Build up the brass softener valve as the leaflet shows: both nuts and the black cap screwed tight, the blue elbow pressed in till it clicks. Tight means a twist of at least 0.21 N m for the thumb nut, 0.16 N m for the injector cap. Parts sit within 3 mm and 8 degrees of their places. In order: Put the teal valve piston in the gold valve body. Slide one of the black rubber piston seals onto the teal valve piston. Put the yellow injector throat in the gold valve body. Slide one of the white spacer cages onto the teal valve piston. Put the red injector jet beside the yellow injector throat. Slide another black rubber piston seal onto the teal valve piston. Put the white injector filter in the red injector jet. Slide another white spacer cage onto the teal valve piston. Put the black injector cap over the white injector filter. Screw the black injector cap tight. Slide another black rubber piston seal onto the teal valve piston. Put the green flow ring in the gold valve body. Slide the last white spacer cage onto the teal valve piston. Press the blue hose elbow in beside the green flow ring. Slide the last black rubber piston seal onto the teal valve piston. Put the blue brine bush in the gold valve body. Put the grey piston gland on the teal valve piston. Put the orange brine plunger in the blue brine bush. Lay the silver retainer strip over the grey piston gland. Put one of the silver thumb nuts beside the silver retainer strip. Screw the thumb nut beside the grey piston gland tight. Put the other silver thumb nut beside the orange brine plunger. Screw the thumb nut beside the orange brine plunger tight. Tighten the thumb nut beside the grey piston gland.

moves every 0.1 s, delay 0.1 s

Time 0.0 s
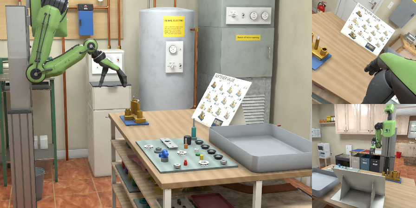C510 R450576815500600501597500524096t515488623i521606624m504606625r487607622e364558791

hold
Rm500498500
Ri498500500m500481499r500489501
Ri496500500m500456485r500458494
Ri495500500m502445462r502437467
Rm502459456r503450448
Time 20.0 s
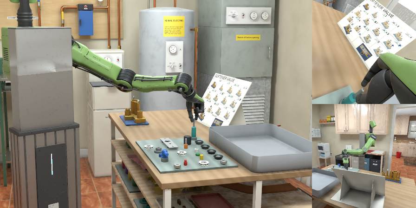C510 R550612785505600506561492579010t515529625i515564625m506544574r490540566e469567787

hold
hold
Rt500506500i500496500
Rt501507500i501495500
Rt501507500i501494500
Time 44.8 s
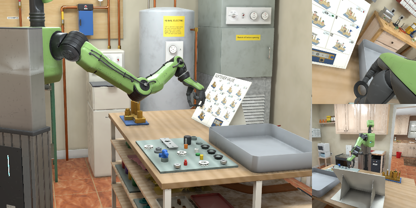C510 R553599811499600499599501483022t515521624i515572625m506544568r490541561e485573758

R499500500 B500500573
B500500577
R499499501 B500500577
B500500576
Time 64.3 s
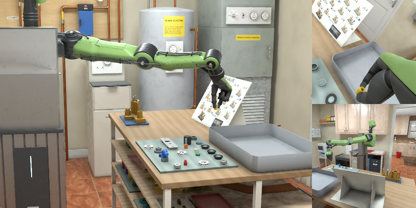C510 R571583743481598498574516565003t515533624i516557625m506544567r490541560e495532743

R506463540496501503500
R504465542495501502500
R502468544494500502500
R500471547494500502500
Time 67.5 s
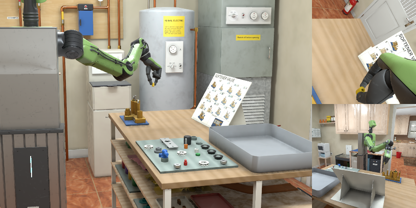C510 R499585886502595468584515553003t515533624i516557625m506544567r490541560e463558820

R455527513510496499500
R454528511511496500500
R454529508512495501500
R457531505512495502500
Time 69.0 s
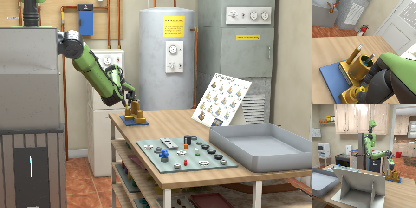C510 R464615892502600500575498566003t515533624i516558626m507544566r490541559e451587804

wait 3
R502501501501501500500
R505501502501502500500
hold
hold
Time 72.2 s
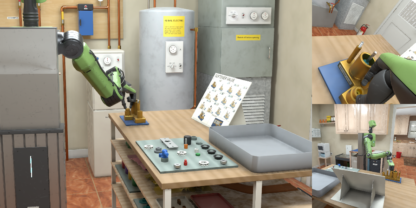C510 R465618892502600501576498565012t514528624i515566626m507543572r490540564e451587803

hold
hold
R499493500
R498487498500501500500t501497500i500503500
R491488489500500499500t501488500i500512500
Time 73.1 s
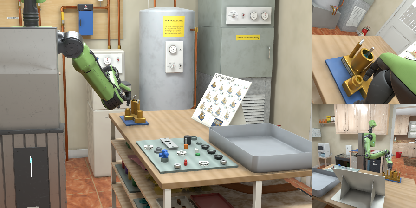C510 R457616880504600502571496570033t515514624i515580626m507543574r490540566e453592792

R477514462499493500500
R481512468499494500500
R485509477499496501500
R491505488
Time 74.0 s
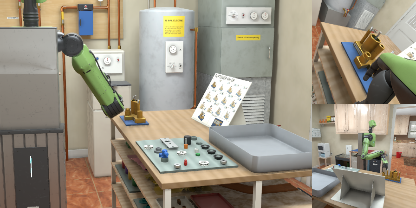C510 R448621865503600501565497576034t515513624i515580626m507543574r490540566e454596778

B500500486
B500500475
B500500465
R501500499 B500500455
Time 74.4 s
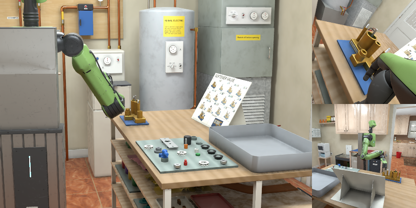C510 R454621861503600501568497573034t515513624i515580626m507543574r490540566e456596773

B500500446
B500500439
B500500433
B500500427
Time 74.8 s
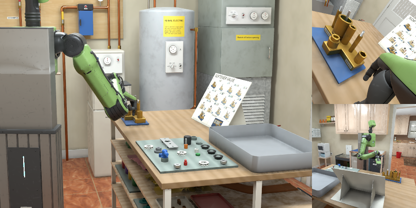C510 R474621846504600500579497561034t515513624i515580626m507543574r490540566e461596757

R500500499 B500500423
B500500420
B500500419
B500500418
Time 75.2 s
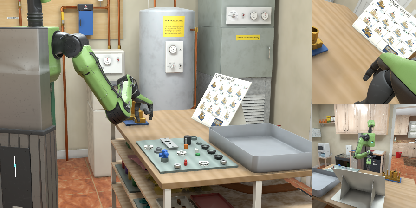C510 R496621820504600500591497541034t515513624i515580626m507543574r490540566e463596736

B500500419
B500500422
B500500426
B500500431
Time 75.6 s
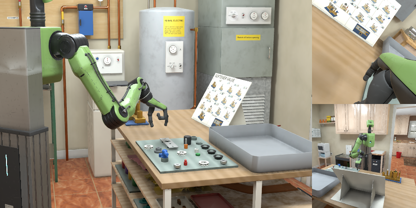C510 R511621788504600499598497518034t515513624i515580626m507543574r490540566e460596715

B500500437
B500500445
B500500453
B500500463
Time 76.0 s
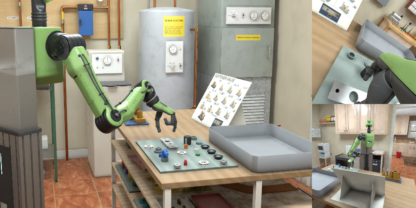C510 R518621763503600498600497500034t515513624i515580626m507543574r490540566e455596701

R501500501 B500500473
B500500483
R500499501
hold
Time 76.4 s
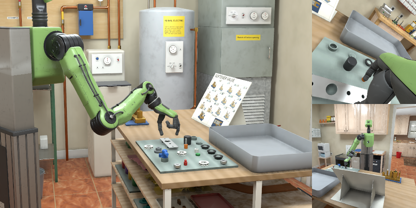C510 R520621752503600498600497493034t515513624i515580626m507543574r490540566e453596696

hold
hold
R500500500
hold
hold
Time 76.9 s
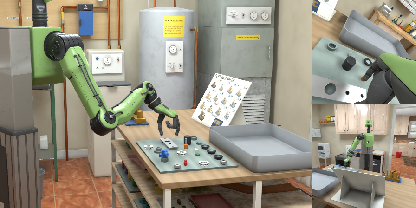C510 R520621752503600498600497493034t515513624i515580626m507543574r490540566e453596696

R491502499500499500500
R481505497500497500500
R471507495500495501500
R466508493500494501500
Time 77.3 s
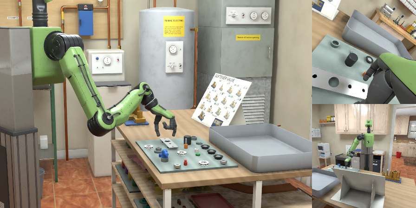C510 R513623751503600498600497497034t515513624i515580626m507543574r490540566e449597692

R464508493501494502500
R466508494501495502500
R471506495501496502500
R478505496500496502500
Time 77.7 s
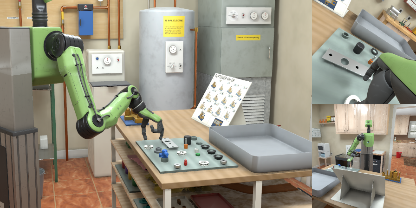C510 R499626748501600500600499505034t515513624i515580626m507543574r490540566e440596683

R488503498500498501500
hold
hold
hold
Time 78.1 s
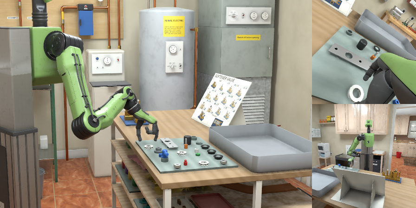C510 R496626748500600500600500507034t515513624i515580626m507543574r490540566e437596682

hold
R502507500500499500500
R504515499500498500500
R503516499500497500500
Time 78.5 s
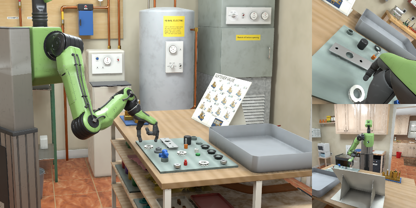C510 R496630748499600500600501508034t515513624i515580626m507543574r490540566e437596681

R501512500500497500500
R500508500500498500500
R500506500500498500500
hold
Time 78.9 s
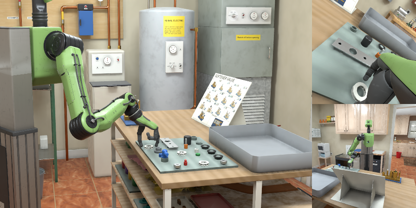C510 R497634747499600500599501512034t515513624i515580626m507543574r490540566e435596681

hold
R500500500
Rt500507500i500495500
hold
Ri500495500
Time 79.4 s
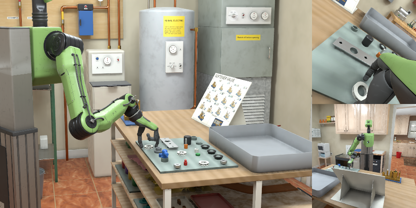C510 R497634747499600500599501512027t515518624i515577626m507543574r490540566e435596681

Rt500504500i500494500
Rt500504500i500493500
Rt500504500i500493500
Rt500502499i500496499
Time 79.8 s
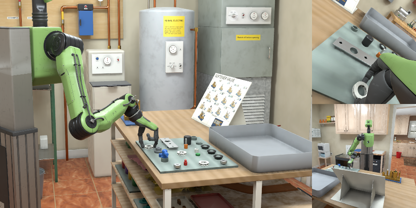C510 R497634747499600500599501512022t515521625i515572626m507543574r490540566e435596681

Rt500506499i500493498m500500498r500500498
Rm500500497r500500497
Rt501508499m500500497
Rt500507499i501494499m500500497r500500497
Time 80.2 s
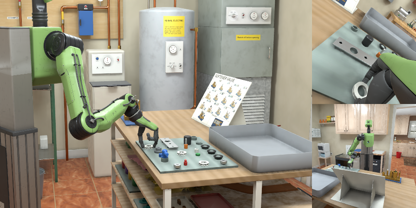C510 R497634747499600500599501512021t515520624i514571625m507543571r490540563e435596681

hold
Rm500500497r500501497
R500496500500501500500
R501489500500503500500
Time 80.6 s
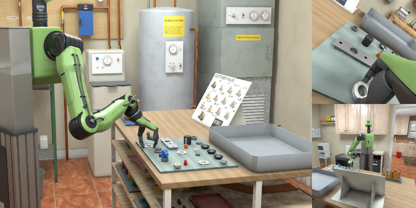C510 R497633747499600499599501512021t515521624i515571625m507543568r490541560e435596681

R509484504500504499500
R522483510499505498500m500501499
R534482514498505498500
R541481517498505498500
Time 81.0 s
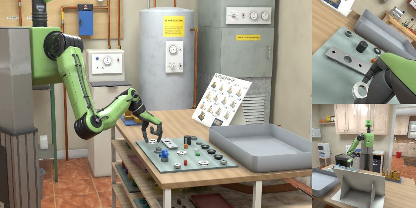C510 R503627750501600499600499506022t515521624i515571625m507544567r490541559e440597685

R544479517498504498500
R545476516499504499500
R544475514499505499500
R542475512499504499500
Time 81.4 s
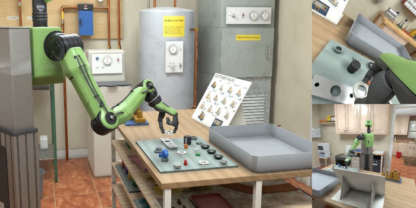C510 R524617758502600496600497498022t515521624i515571625m507544566r490541559e457596704

R537478510499503499500
R529481507500503499500
R519487504
hold
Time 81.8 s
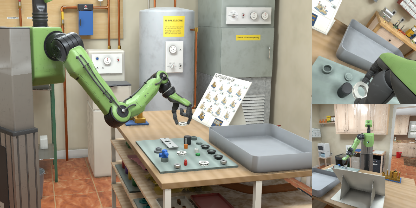C510 R537609761502600496600497494022t515521624i515571625m507544566r490541559e466591713

hold
hold
hold
hold
B500500505
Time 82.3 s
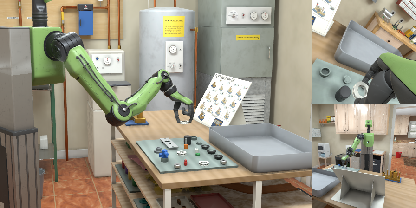C510 R537609761503600496600497495022t515521624i515571625m507544566r490541559e466591713

B500500515
B500500527
B500500537
R500499502 B500500546
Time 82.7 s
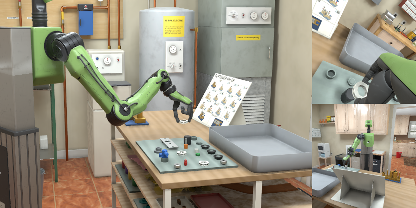C510 R536609770503600496600497500022t515521624i515571625m507544566r490541559e468591719

B500500555
B500500563
B500500569
R499500501500500500500 B500500574
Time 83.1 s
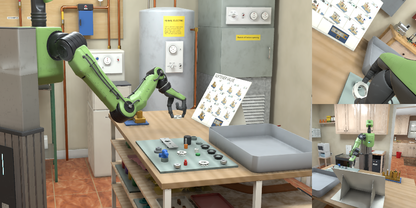C510 R528609797504600497599497517022t515521624i515571625m507544566r490541559e470591737

B500500578
B500500580
B500500581
B500500581
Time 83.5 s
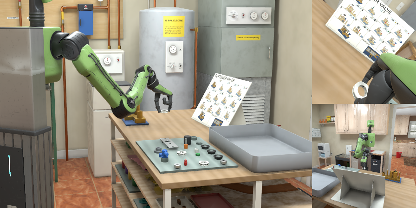C510 R510609832504600498592497539022t515521624i515571625m507544566r490541559e467591760

B500500579
B500500575
B500500570
B500500563
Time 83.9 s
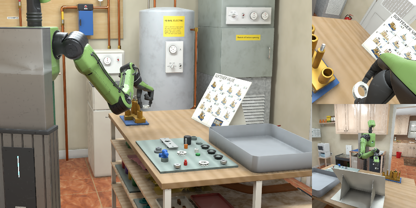C510 R485609861505600499581497559022t515521624i515571625m507544566r490541559e460591781

B500500556
R500500500 B500500547
B500500538
B500500527
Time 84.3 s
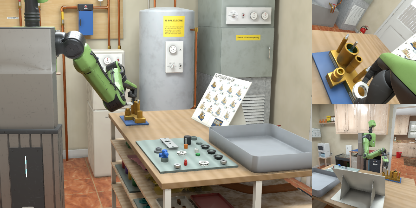C510 R464609877505600500570497571022t515521624i515571625m507544566r490541559e453591793

R501500499 B500500517
hold
hold
hold
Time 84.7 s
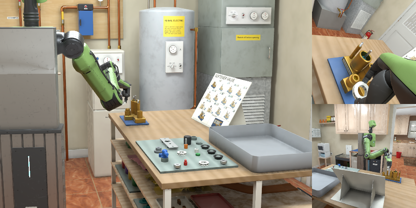C510 R458609881505600500567497574022t515521624i515571625m507544566r490541559e451591795

hold
hold
R504494508500501500500
R510488518
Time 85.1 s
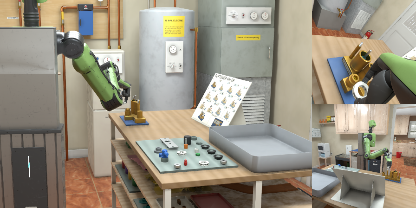C510 R459608882505600500568497574022t515521624i515571625m507544566r490541559e451590796

R515483527500502500500
R518480531500503501500
R520477533500503501500
R521478532500502502500
